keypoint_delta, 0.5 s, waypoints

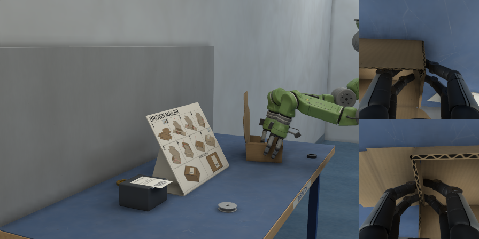R 414 493 2095, -20 98 5, -22 0 -98, 0, tips 18 0 141, 18 14 142, -18 8 145, -18 -6 143. L 393 470 1879, -33 94 8, -23 0 -97, 16, tips 18 13 144, 18 -18 146, -18 -15 146, -18 13 144. Base. Camera 1350, 0 17 99, 100 0 0

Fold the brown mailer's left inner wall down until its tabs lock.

R501511499501500502501500502t500510494i500489498m500490496r500510495 L499498499504500515498500486t500492497i500520492m500521491r500486495 B500500500
